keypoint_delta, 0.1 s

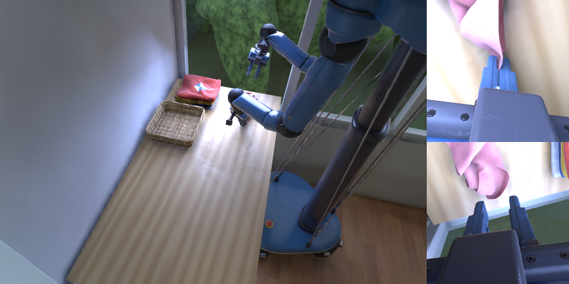R 224 859 1223, -19 98 -6, -95 -17 26, 31. L 181 1019 1029, 25 94 23, 67 0 -74, 5. Base. Camera 1036, 2 75 66, 100 -3 0

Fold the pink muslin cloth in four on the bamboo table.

L500497499496500504501500497 B500500500
